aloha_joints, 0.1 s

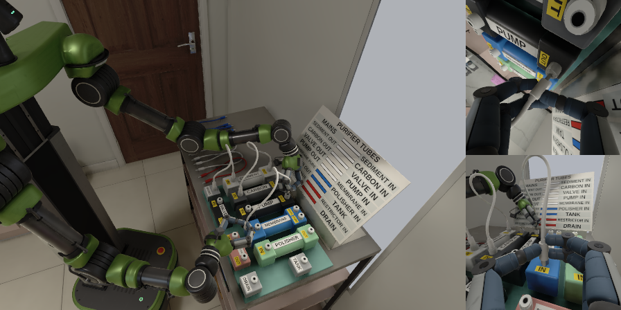R joints 3 17 89 89 -92 13, 662 -36 1001, 67 75 2, 74 -66 6, 5, tips 0 -11 126, 12 11 131, -12 12 131. L joints 5 51 56 16 -77 -124, 799 148 960, 8 -74 -67, 70 52 -49, 0, tips 0 3 122, 12 -15 132, -12 3 124. Torso joints 549. Base. Camera 696 -499 1757, -13 70 -70, 98 19 1
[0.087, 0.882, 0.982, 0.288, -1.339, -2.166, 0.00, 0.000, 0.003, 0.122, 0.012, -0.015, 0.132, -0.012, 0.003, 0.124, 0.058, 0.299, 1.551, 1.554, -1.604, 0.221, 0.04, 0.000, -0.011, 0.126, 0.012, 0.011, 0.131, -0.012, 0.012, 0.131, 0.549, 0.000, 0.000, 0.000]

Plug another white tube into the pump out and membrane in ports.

[0.088, 0.874, 0.969, 0.291, -1.326, -2.172, 0.00, 0.000, -0.012, 0.112, 0.012, 0.010, 0.117, -0.012, 0.011, 0.119, 0.057, 0.301, 1.549, 1.554, -1.603, 0.222, 0.00, 0.000, 0.003, 0.117, 0.012, -0.003, 0.122, -0.012, -0.003, 0.122, 0.548, 0.000, 0.000, 0.000]
